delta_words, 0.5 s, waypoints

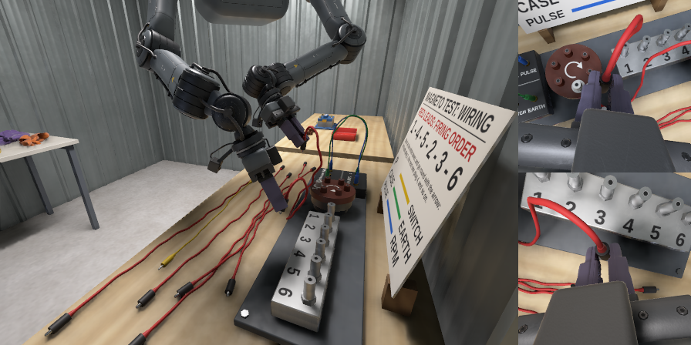R 38 257 450, 44 88 -16, 2 -19 -98, 13. L 109 171 628, 55 69 -47, -74 14 -66, 13. Base. Camera 396, -1 39 92, 100 2 0

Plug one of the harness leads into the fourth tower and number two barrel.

R right 67 away 10 tipaway 4 cw 12 tipright 13 close 13 L right 81 down 46 near 34 tipnear 10 ccw 17 tipright 4 close 13 B500500500
